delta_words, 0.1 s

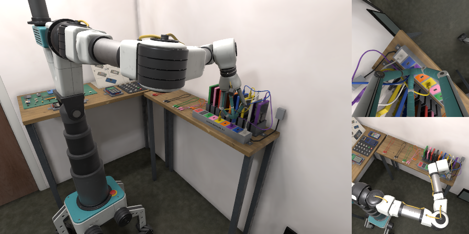R 254 398 760, 27 95 13, -77 14 62, 0, tips 0 -3 200, 5 4 198, -5 5 200. Base. Camera 1358, 0 47 88, 100 0 0

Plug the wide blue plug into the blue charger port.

R right 18 down 6 near 1 tipnear 1 ccw 19 tipleft 2t500509497i495496498m510492496 B500500500
